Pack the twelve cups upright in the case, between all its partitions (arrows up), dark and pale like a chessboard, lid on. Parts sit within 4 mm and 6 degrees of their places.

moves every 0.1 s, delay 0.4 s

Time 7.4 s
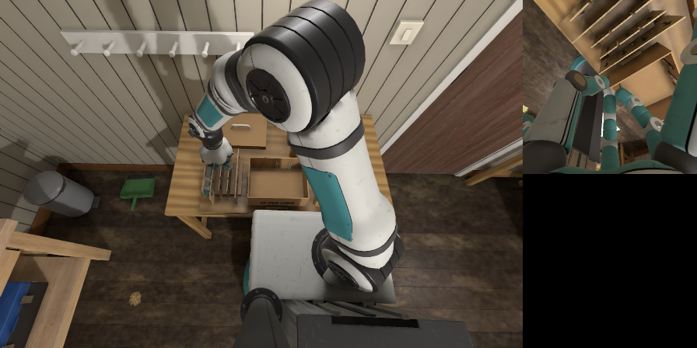C565 R463684345500600501600500499015t500484646i613464629m509512646r491512647l387464629e511543300

hold
hold
hold
hold
hold
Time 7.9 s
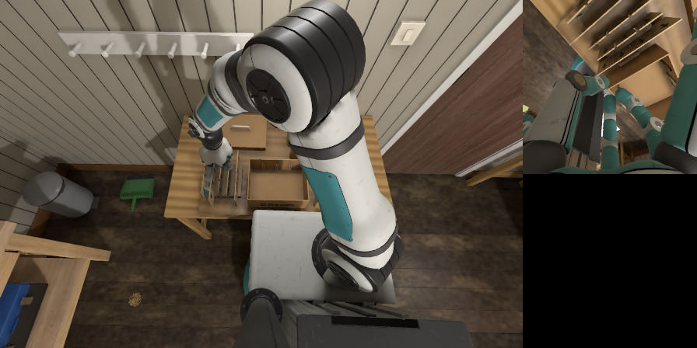C565 R463684343500600500600500499015t500484646i613464629m509512646r491512647l387464629e511543298

R501503499e499505500
R501510499e499511500
R501516499e499518500
R501522499e498522501
R501525499e497524502
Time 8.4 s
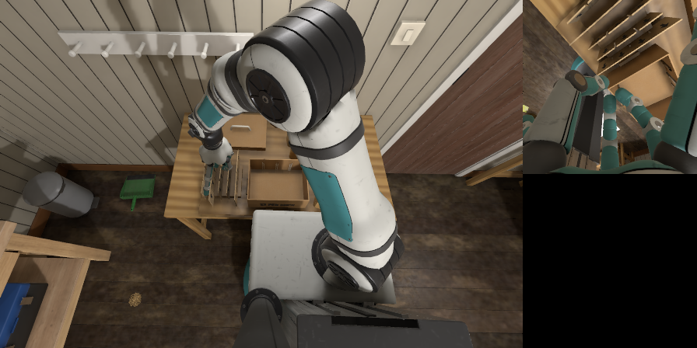C565 R463684343500600500600500499015t500484646i613464629m509512646r491512647l387464629e511543298

R501523499e498523502
R501519499e499521500
R501518499e500520500
R501519499e499520500
R501519499e499520500
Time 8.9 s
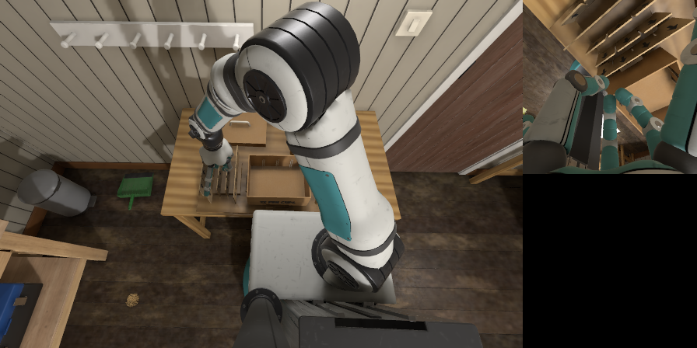C565 R463686343500600500600500499015t500484646i613464629m509512646r491512647l387464629e510543299

R501518499e500520500
R501518499e500520500
R501516499e500519499
R501510499e502516497
R501503499
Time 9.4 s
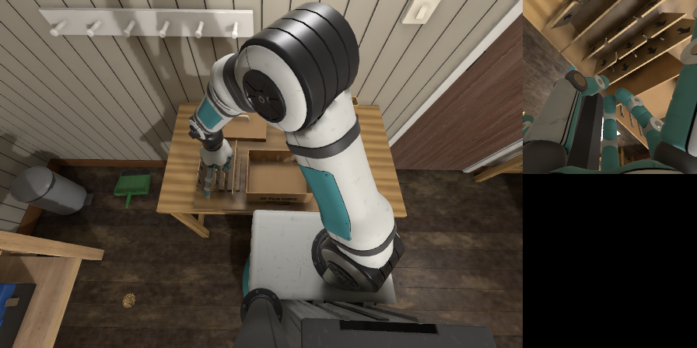C565 R463686343500600500600500499015t500484646i613464629m509512646r491512647l387464629e510543299

hold
hold
hold
hold
R501508500
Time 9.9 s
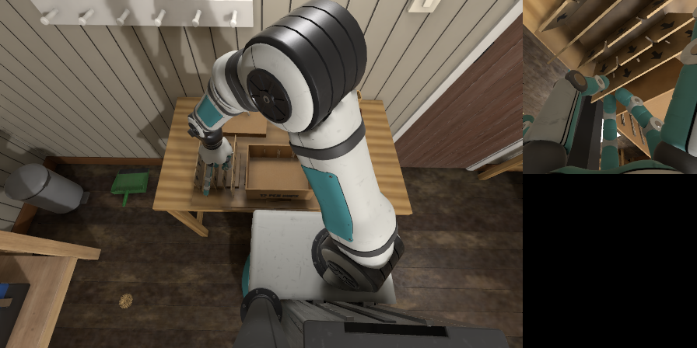C565 R463684343500600500600500499015t500484646i613464629m509512646r491512647l387464629e511543298

R501517500
R501521500500501500500
R502520500
R502518499
R501515499
R501513499
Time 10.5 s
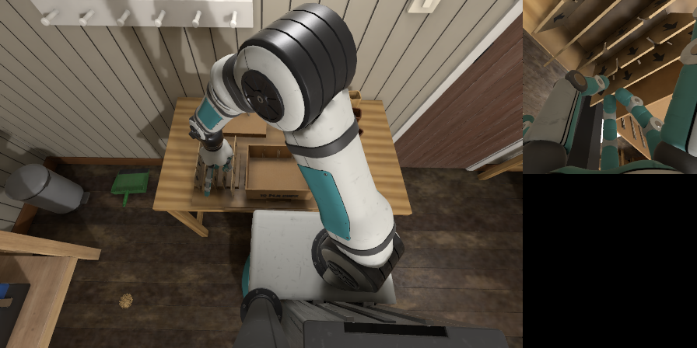C565 R463688343500600500600500499015t500484646i613464629m509512646r491512647l387464629e509545300

R501511499
R501506499
hold
hold
Rt500501500m499499500r501499500
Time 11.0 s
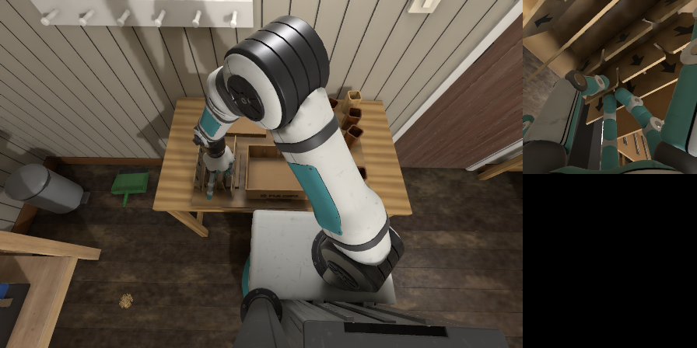C565 R463698344500600500600500498015t500484646i613464629m509512646r491512647l387464629e505551304

Rt500505500m497496500r503496500
hold
Rt500505500m497496500r503496500
Rt500505500m497496500r504495500
Rt500505500m496495501r505494502
Rt500501500m495494502
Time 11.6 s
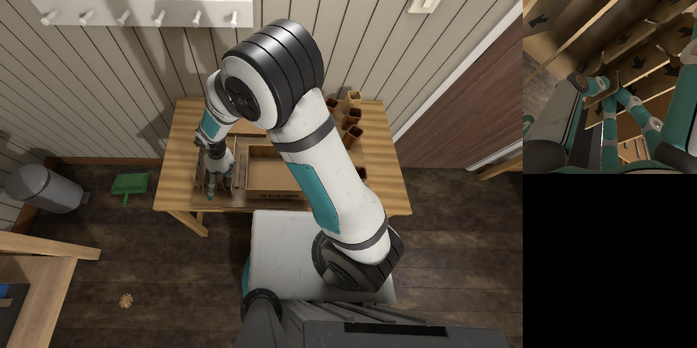C565 R463700344500600500600500498010t500487647i613464629m508511647r493510647l387464629e504552305

Rt500507495i498500502m494493495r506493493l502500502
Rt500515489i494502505m490488487r511486485l506502505
Rt500522484m486484482r514483481
R501498499t500520486i494502505m487485484l506502505
R501490499t500518488i494502505m487483486r513482485l506502505
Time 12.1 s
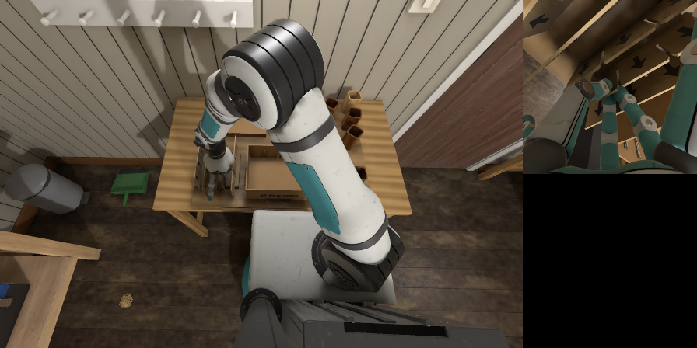C565 R463700344500600500600500498003t500491648i613464629m507507651r494507651l387464629e504552305

R501481499i494502505l506502505
R501470499i494502504l506502504
R501461499i494502504l506502504
R505455498i493502504l507502504
R510452498i493502504r514482485l507502504
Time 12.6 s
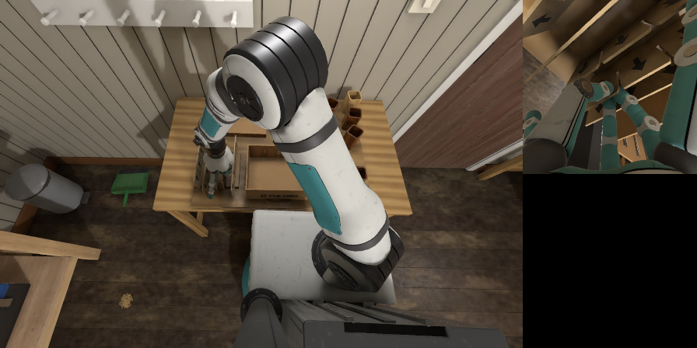C565 R463697344500600500600500498000t500494645i605466636m506507647r494507648l396466636e505551304

R522457497500500499500i493502504l506502503
R534467496500500498500i494502503l505502503
R543480495500500498500
R549492494500500498500i497501502l503501501
R552499494500500498500
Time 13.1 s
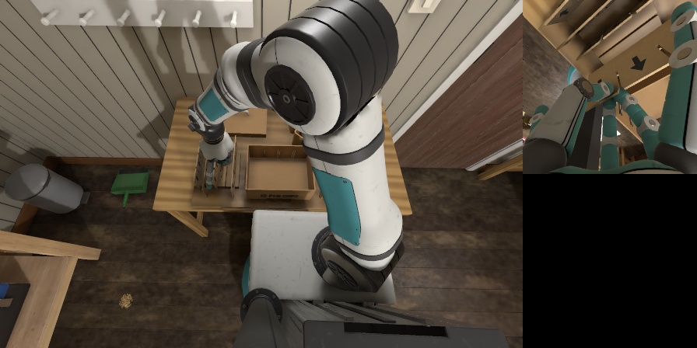C565 R466674343500600500600500498000t500494645i595469642m506507647r494507648l405469643e516539294

R552501494499500498500
R551502494499500497500
R551503494
R551503494501500498500
R551502494501500497500
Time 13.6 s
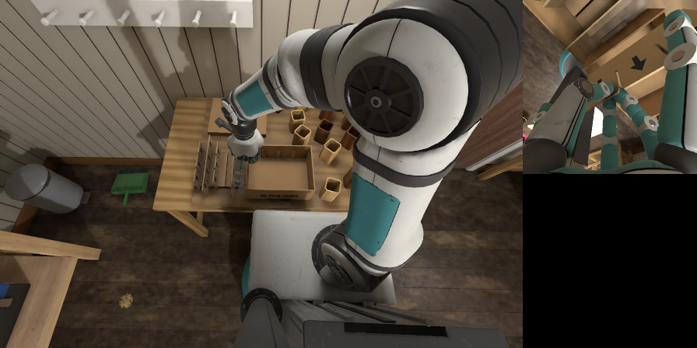C565 R492668341503600500600497498000t500494645i590471645m506507647r494507648l411471645e531531285

R549501494500500497500
R545502495
R535502496500500498500
R524500497
R512499499
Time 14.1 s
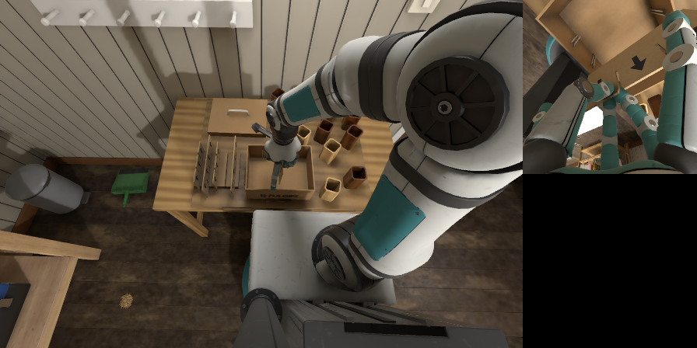C565 R520669338506600500600494498000t500494645i590471646m506507647r494507648l411471645e540528278

R504500499t500518488i501500499m487483486r514483486
hold
hold
R500505500501500498500i499500500r514482485
R500512500501500497500
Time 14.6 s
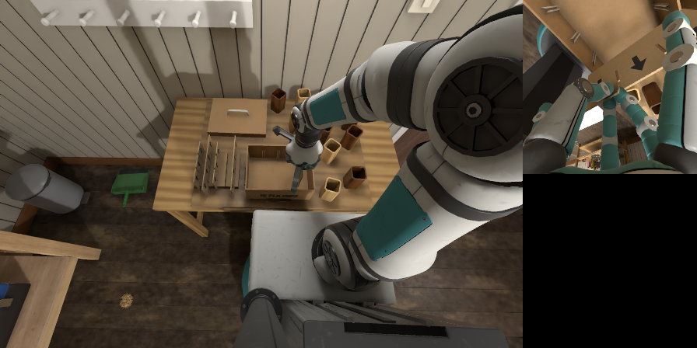C565 R533670336508600500600492498000t500494645i590471646m506507647r494507648l411471645e544528275

R500515500501500498500
R500514500501500499500
R500514500
R501515500
R501515499
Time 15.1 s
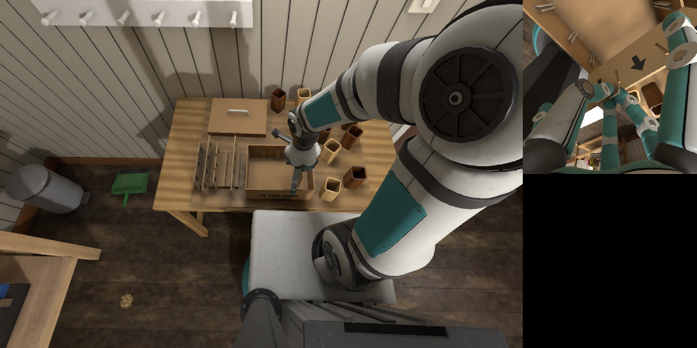C565 R533674336511599501599489498000t500495645i589471645m506508647r494508648l411471645e543528278

R501513499
R502507499
hold
R501499499
hold
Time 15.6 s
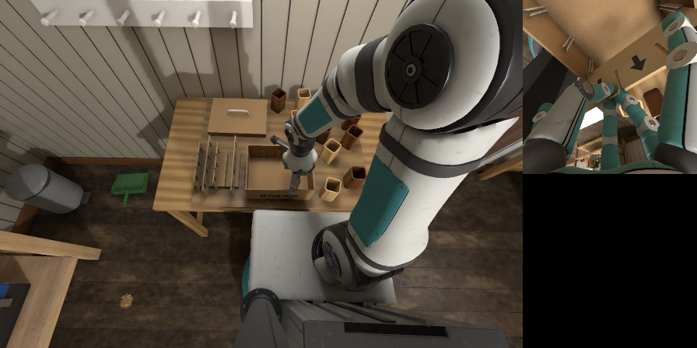C565 R533682336512599501599488498000t500495645i589471645m506508647r494508648l411471645e540531287

hold
hold
hold
R501512499
R501525499t500518487r515483485
